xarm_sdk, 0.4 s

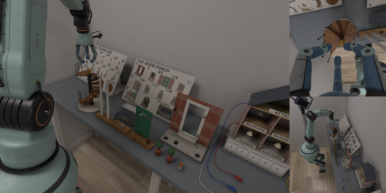R 385 251 1100, 12 8 -99, -65 -75 -13, 33, tips 0 -24 146, 22 12 146, -21 12 147. Base. Camera -146 -475 1418, 72 45 -52, 58 -81 10
arm.set_servo_cartesian([384.7, 250.8, 1100.3, -172.3, -2.1, -41.2])
arm.set_gripper_position(197)
arm.move_thumb(0.0, -24.1, 146.1)
arm.move_index(21.8, 11.8, 146.2)
arm.move_middle(-21.1, 12.4, 146.8)
base.move(0.0, 0.0, 0.0)

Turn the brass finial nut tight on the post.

arm.set_servo_cartesian([382.7, 258.2, 1125.1, -156.5, -5.7, -42.0])
arm.set_gripper_position(196)
arm.move_thumb(0.0, -23.4, 146.2)
arm.move_index(22.2, 12.4, 146.1)
arm.move_middle(-21.1, 12.2, 146.9)
